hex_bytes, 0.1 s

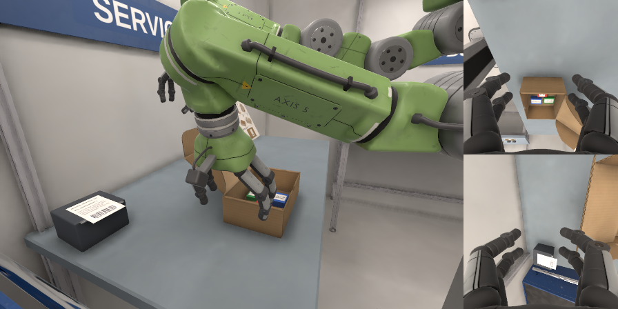R -161 47 648, -34 93 16, 84 37 -40, 63, tips 18 -39 147, 18 39 147, -18 39 147, -18 -40 146. L 3 197 345, 15 94 31, -90 0 44, 100, tips 19 58 146, 18 -58 146, -18 -58 147, -18 58 147. Base. Camera 1207, 0 31 95, 100 2 0

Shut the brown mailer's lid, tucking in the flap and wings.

8008008008008008008108008008008008008008008008008008008008008008008008008003468008008008008008008008008008008008007FD803802
